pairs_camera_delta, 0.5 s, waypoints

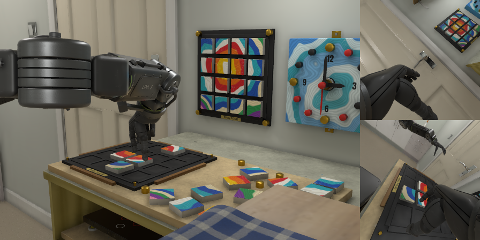R -94 74 898, 1 98 22, -43 -19 88, 39, tips 13 4 105, 13 74 105, 5 37 62, -8 34 54, -18 32 49. L -383 -82 1421, 60 61 52, -59 77 -22, 81, tips 13 10 103, 18 -89 104, 3 -90 105, -11 -90 102, -24 -88 86. Base. Camera 344, -1 -98 -21

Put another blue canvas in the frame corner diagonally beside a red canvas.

R: position x=+51 y=+34 z=-107 rotation rx=-0.5 ry=+19.1 rz=+4.2 grip=-1 thumb thumb_x=+0 thumb_y=+0 thumb_z=+0 index index_x=+0 index_y=+0 index_z=+0 middle middle_x=+0 middle_y=+0 middle_z=+0 ring ring_x=+0 ring_y=+0 ring_z=+1 little little_x=+0 little_y=+1 little_z=+0 | L: position x=+0 y=+0 z=+0 rotation rx=+0.0 ry=+0.0 rz=+0.0 | base forward=+0 left=+0 turn_left=+0.0
